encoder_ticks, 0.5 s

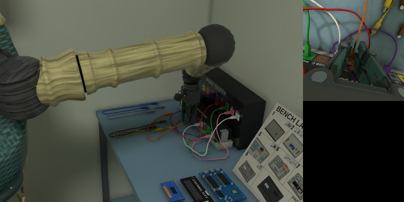R joints 102 42 50 86 103 59 -105, 824 -323 63, 0 0 -100, 61 79 0, 15. Torso joints 777. Base. Camera -470 -927 862, 76 47 -45, 53 -85 2
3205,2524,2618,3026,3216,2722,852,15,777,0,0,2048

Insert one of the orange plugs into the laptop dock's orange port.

3194,2518,2625,2987,3231,2729,819,0,777,0,0,2048
